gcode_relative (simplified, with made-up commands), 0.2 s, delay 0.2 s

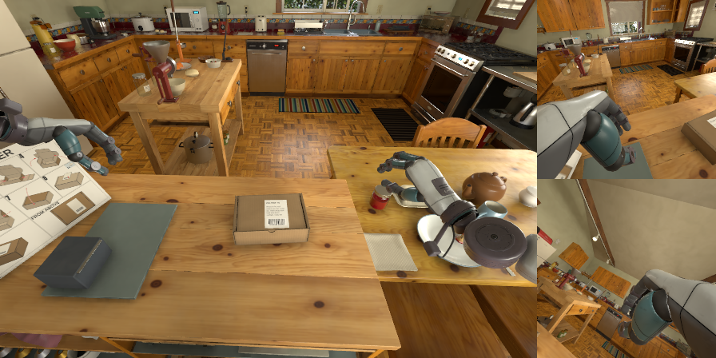R 677 -237 248, 74 37 -57, 51 25 82, 18, tips 21 38 153, 30 77 155, 6 77 154. L 574 510 284, 3 -44 -90, -99 -12 3, 34, tips 21 -31 153, 29 -86 155, 6 -86 155. Base. Head 9 41. Camera 164 13 649, 74 11 -66, 15 -99 0

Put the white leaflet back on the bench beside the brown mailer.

T2 G91 G1 X-4.3 Y44.0 Z16.1 A-3.4 B2.2 C6.7 S34.2
